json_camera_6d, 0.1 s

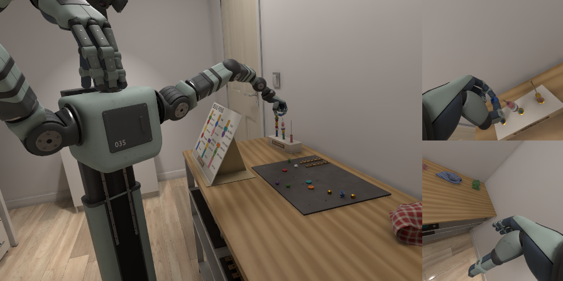R -146 -78 366, 9 95 28, 70 14 -70, 81, tips 13 -10 103, 18 89 104, 3 90 105, -11 90 102. L 358 -125 1411, 19 97 13, -86 23 -46, 5, tips 15 -26 90, 16 -49 92, 6 -37 54, -8 -35 48. Base. Camera 482, -9 -95 -28
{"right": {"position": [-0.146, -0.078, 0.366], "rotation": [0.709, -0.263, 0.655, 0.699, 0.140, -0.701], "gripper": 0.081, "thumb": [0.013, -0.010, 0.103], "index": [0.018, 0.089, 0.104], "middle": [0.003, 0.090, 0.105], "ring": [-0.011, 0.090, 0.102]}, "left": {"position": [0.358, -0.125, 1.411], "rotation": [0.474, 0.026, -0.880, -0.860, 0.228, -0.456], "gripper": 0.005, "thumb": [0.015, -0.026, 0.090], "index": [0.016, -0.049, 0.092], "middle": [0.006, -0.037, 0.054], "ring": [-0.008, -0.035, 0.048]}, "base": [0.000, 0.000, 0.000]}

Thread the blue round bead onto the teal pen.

{"right": {"position": [-0.146, -0.078, 0.366], "rotation": [0.709, -0.264, 0.654, 0.699, 0.139, -0.701], "gripper": 0.081, "thumb": [0.013, -0.010, 0.103], "index": [0.018, 0.089, 0.104], "middle": [0.003, 0.090, 0.105], "ring": [-0.011, 0.090, 0.102]}, "left": {"position": [0.362, -0.120, 1.403], "rotation": [0.474, 0.027, -0.880, -0.860, 0.229, -0.456], "gripper": 0.000, "thumb": [0.015, -0.030, 0.089], "index": [0.016, -0.046, 0.090], "middle": [0.005, -0.037, 0.055], "ring": [-0.008, -0.035, 0.049]}, "base": [0.000, 0.000, 0.000]}
